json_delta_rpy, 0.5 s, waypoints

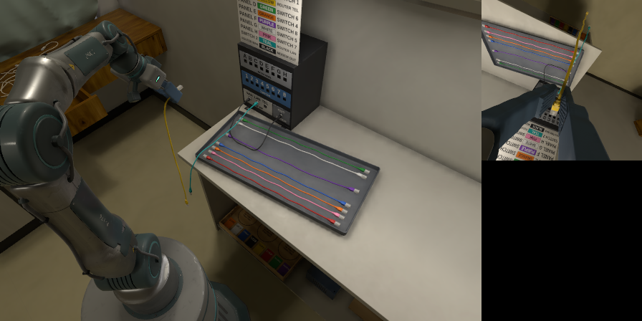R 400 260 1121, 48 -4 -88, -10 99 -10, 10. Base. Camera 61 -424 1681, 40 50 -77, 70 -71 -9

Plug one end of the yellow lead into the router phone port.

{"arm": {"position": {"x": 156.6, "y": 1.9, "z": -106.3}, "rotation": {"roll": 2.6, "pitch": 4.7, "yaw": -4.0}, "grip": 0.00}}
